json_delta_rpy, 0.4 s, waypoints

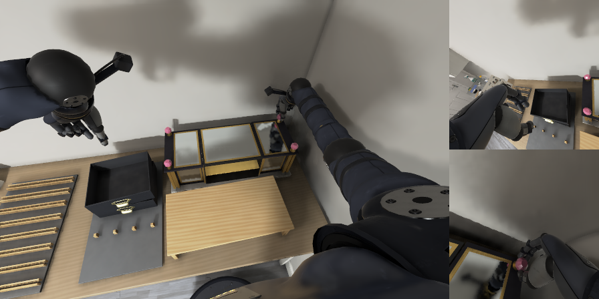R 626 -551 202, -9 5 -99, 86 -50 -10, 19, tips 9 29 124, 24 63 125, 6 64 125, -10 40 58, -21 40 52. L 530 101 475, 0 0 -100, -87 -50 0, 29, tips 15 -25 124, 24 -68 125, 7 -69 125, -10 -40 66, -21 -39 60. Base. Head -25 52. Camera 118 -32 828, 56 -26 -79, -43 -90 0

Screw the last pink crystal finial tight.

{"right": {"position": {"x": 0.4, "y": -1.4, "z": 0.7}, "rotation": {"roll": -0.1, "pitch": 0.1, "yaw": -0.3}, "grip": 0.25, "thumb": {"thumb_x": -0.8, "thumb_y": -3.1, "thumb_z": -0.2}, "index": {"index_x": 0.1, "index_y": 3.3, "index_z": -0.1}, "middle": {"middle_x": 0.1, "middle_y": 3.1, "middle_z": 0.2}, "ring": {"ring_x": 0.6, "ring_y": -0.6, "ring_z": 0.6}, "little": {"little_x": -0.1, "little_y": -0.7, "little_z": 0.7}}, "left": {"position": {"x": 0.2, "y": -0.2, "z": -0.1}, "thumb": {"thumb_x": 0.2, "thumb_y": -0.2, "thumb_z": 0.0}, "index": {"index_x": -0.1, "index_y": 0.2, "index_z": 0.0}, "middle": {"middle_x": -0.1, "middle_y": 0.3, "middle_z": -0.1}, "ring": {"ring_x": 0.0, "ring_y": 0.1, "ring_z": -0.4}, "little": {"little_x": 0.0, "little_y": -0.1, "little_z": 0.0}}}
